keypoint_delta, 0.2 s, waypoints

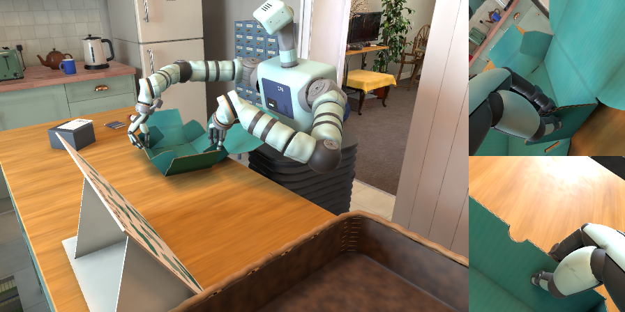R -318 476 1135, 32 94 -10, -88 26 -40, 0, tips 13 33 104, 18 42 105, 4 42 105. L -61 450 1063, -4 100 8, 53 9 -85, 0, tips 13 -34 104, 18 -43 104, 4 -45 105. Base. Camera 522, -1 41 91, 100 1 0

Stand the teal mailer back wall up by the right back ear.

R501505500503498502495501498t503534479i497474484m500487492 L477497497500501500505501502t506465477i498521487m500514492 B500500500
